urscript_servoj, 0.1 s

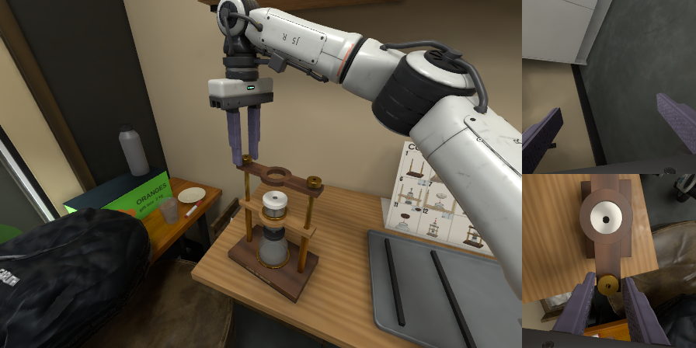R joints 117 21 -94 55 -72 108 -163, 555 -180 1185, 0 0 -100, -33 94 0, 36. L joints -54 4 -25 46 104 -44 -83, -319 -28 602, -19 -84 -50, -20 54 -82, 128. Torso joints 387. Base. Head -24 30. Camera 152 -37 1381, 79 -36 -50, -41 -91 0
servoj([2.0335, 0.3643, -1.6388, 0.9660, -1.2607, 1.8929, -2.8371]) # right
rq_move(183) # right
servoj([-0.9442, 0.0743, -0.4278, 0.7974, 1.8080, -0.7633, -1.4537]) # left
rq_move(0) # left
set_torso([0.387])
set_base([0.000, 0.000, 0.0000])
set_head([-0.4249, 0.5201])

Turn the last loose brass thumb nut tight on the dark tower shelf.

servoj([2.0340, 0.3640, -1.6387, 0.9661, -1.2606, 1.8928, -2.8345]) # right
rq_move(254) # right
set_base([0.000, 0.000, -0.0004])
set_head([-0.4227, 0.5213])
